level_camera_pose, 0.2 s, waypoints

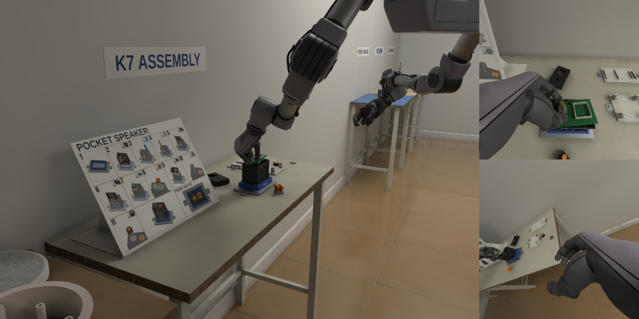R 520 297 1672, -43 41 -80, -66 46 59, 43, tips 15 18 124, 23 76 126, 5 76 125, -11 40 66, -27 37 59. L 47 373 1341, 36 82 45, 93 -31 -18, 2, tips 15 -35 124, 22 -59 125, 5 -45 63, -12 -43 56, -28 -40 51. Base. Camera 491, 0 27 96, 100 0 0
R630574668457541420434546559043t500500500i500500500m500500500r500500500l500500500 L512593585536582545593469482002t500500500i500500500m500500500r500500500l500500500 B500500500

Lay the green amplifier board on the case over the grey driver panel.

L511594585535582545594471482001t504484495i499517493r500501500
